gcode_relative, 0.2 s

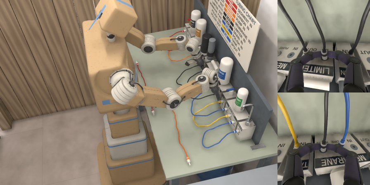R 578 -92 63, 35 14 -93, -1 99 14, 10, tips 0 -14 129, 0 13 130. L 576 107 63, 38 -13 -92, 2 99 -14, 9, tips 0 15 129, 0 -11 130. Base. Camera -24 -1177 1428, 8 66 -74, 98 -20 -7

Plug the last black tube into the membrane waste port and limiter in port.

T1 G91 G1 X0.0 Y0.0 Z0.0 A0.0 B0.0 C0.0 S15.1
T1 M100 (thumb) 0.0 -3.8 0.4
T1 M100 (index) 0.0 4.6 -0.5
T2 G91 G1 X0.1 Y0.3 Z-0.1 A0.0 B0.0 C0.0 S14.3
T2 M100 (thumb) 0.0 4.1 1.2
T2 M100 (index) 0.0 -4.2 0.4
